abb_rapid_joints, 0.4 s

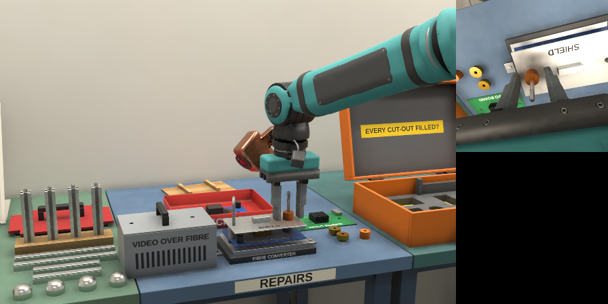R joints -6 -7 116 0 70 16, 568 56 71, 0 0 -100, 17 99 0, 40. Camera -357 670 454, 87 -45 -23, -46 -89 0
MoveAbsJ [-6.4,-6.7,116.1,0.0,70.4,16.2], vmax, fine, tool0;
g_MoveTo 39.6;

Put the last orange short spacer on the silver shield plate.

MoveAbsJ [-6.4,-7.5,113.3,0.0,73.8,16.2], vmax, fine, tool0;
